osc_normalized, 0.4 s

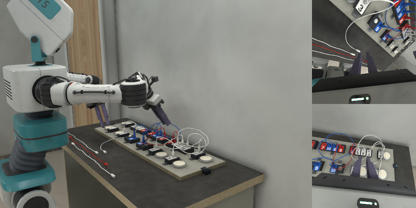R 554 -234 180, 58 -1 -82, 0 -100 2, 18. L 379 69 134, -1 -55 -84, 72 -58 37, 19. Base. Camera -234 -1322 554, 55 81 -21, 82 -56 -3

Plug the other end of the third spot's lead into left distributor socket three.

[0.000, 0.000, 0.000, 0.000, 0.000, 0.000, 0.71, -0.110, -0.165, -0.099, -0.193, 0.302, 0.282, 0.70, 0.000, 0.000, 0.000]
